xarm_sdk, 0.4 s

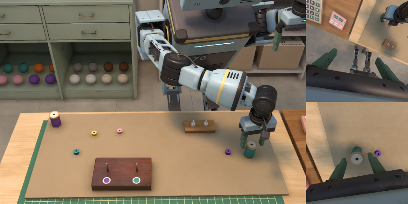R 589 22 76, 0 -1 -100, 0 -100 1, 60. L 422 181 360, 0 0 -100, 0 -100 0, 110. Base. Camera 1319 -475 996, -73 14 -67, 19 98 0
right.set_servo_cartesian([589.4, 22.4, 75.7, 179.7, 0.2, 0.0])
right.set_gripper_position(466)
left.set_servo_cartesian([422.4, 181.0, 360.3, 180.0, 0.1, 0.1])
left.set_gripper_position(850)
base.move(0.0, 0.0, 0.0)

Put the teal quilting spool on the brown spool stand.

right.set_servo_cartesian([588.9, 23.0, 25.7, 179.7, 0.1, 0.0])
left.set_servo_cartesian([422.3, 181.0, 360.2, 180.0, 0.1, 0.1])
base.move(0.0, -0.1, 0.0)
